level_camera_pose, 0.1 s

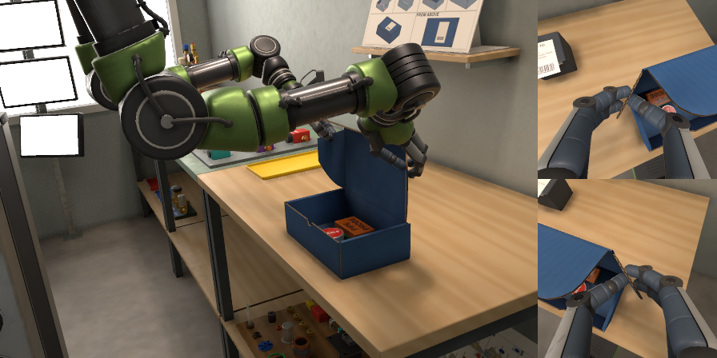R 220 297 866, 40 80 45, 76 -1 -65, 0, tips 0 -6 142, 12 5 145, -12 15 145. L 110 296 1118, 60 80 -1, -3 1 -100, 0, tips 0 8 142, 12 -3 145, -12 -12 145. Base. Camera 1301, -3 33 94, 100 9 0
R555574467540580545576499435000t500500500i500500500m500500500 L527574529560580499497501400000t500500500i500500500m500500500 B500500500

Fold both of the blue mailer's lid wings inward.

R552574470548580535559500419000t500510495i500485493m500487495 L528574524558581512520500402000t500489495i500516492m500512495
